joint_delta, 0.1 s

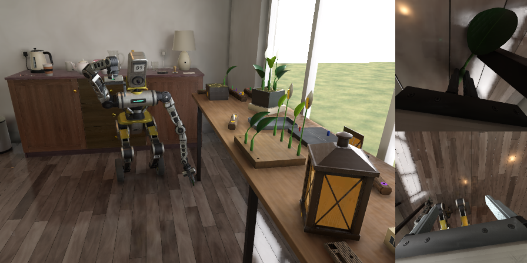R joints 154 21 -133 68 -34 105 -149, 429 -184 903, 0 0 -100, 0 -100 0, 110. L joints 12 26 -106 26 -11 -19 -84, 175 423 25, 21 31 -93, 28 89 36, 11. Torso joints 22. Base. Camera 2218 -277 1315, -88 32 -35, 34 94 1

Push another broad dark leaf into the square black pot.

L514528494564527472474489
